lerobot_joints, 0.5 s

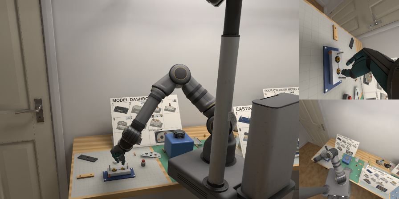R joints -24 42 44 114 -92 61 102, 346 321 894, 12 -29 -95, 95 33 2, 9, tips 13 24 105, 13 54 106, 5 37 62. Torso joints 589. Base. Camera -530 777 1472, 79 -55 -27, -57 -82 1
{"j1.pos": -24.4, "j2.pos": 41.6, "j3.pos": 43.8, "j4.pos": 114.0, "j5.pos": -92.3, "j6.pos": 60.5, "j7.pos": 102.1, "grip.pos": 11, "thumb_x.pos": 13.1, "thumb_y.pos": 24.3, "thumb_z.pos": 104.9, "index_x.pos": 12.7, "index_y.pos": 54.4, "index_z.pos": 105.8, "middle_x.pos": 5.4, "middle_y.pos": 36.7, "middle_z.pos": 62.1, "t1.pos": 588.6, "forward.pos": 0.0, "left.pos": 0.0, "turn_left.pos": 0.0}

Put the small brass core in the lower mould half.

{"j1.pos": -25.2, "j2.pos": 42.9, "j3.pos": 42.7, "j4.pos": 114.1, "j5.pos": -94.8, "j6.pos": 59.8, "j7.pos": 101.2, "grip.pos": 11, "thumb_x.pos": 13.1, "thumb_y.pos": 24.5, "thumb_z.pos": 104.9, "index_x.pos": 12.6, "index_y.pos": 54.5, "index_z.pos": 105.8, "middle_x.pos": 5.3, "middle_y.pos": 36.2, "middle_z.pos": 61.4, "t1.pos": 588.6, "forward.pos": 0.0, "left.pos": 0.0, "turn_left.pos": 0.0}
